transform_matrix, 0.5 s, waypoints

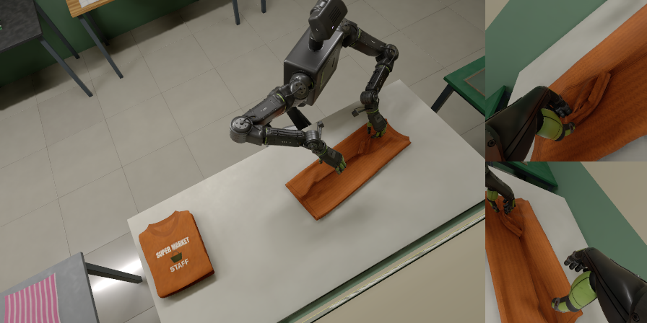R 307 -359 197, -2 -1 -100, 97 25 -2, 70, tips 15 4 125, 21 90 125, 4 89 126, -12 90 121, -28 91 108. L 403 -9 36, 0 -2 -100, -93 38 -1, 16, tips 15 -31 125, 21 -62 126, 4 -62 126, -12 -62 121, -28 -63 109. Base. Camera 423 -1014 1479, -33 32 -89, 83 54 -12
right matrix: -0.255 0.967 -0.017 0.307 0.967 0.255 -0.008 -0.359 -0.003 -0.019 -1.000 0.197; gripper: 0.070; thumb: 0.015 0.004 0.125; index: 0.021 0.090 0.125; middle: 0.004 0.089 0.126; ring: -0.012 0.090 0.121; little: -0.028 0.091 0.108
left matrix: -0.377 -0.926 0.003 0.403 -0.926 0.377 -0.015 -0.009 0.013 -0.009 -1.000 0.036; gripper: 0.016; thumb: 0.015 -0.031 0.125; index: 0.021 -0.062 0.126; middle: 0.004 -0.062 0.126; ring: -0.012 -0.062 0.121; little: -0.028 -0.063 0.109
base: 0.000 0.000 0.000

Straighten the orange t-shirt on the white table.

right matrix: -0.255 0.967 -0.017 0.307 0.967 0.255 -0.009 -0.359 -0.004 -0.018 -1.000 0.197; thumb: 0.015 0.004 0.124; index: 0.021 0.090 0.126; middle: 0.004 0.089 0.125; little: -0.028 0.091 0.109
left matrix: -0.377 -0.926 0.003 0.398 -0.926 0.377 -0.015 -0.007 0.013 -0.008 -1.000 0.036; gripper: 0.000; thumb: 0.015 -0.042 0.125; index: 0.021 -0.050 0.126; middle: 0.004 -0.051 0.126; ring: -0.012 -0.053 0.121; little: -0.028 -0.053 0.109
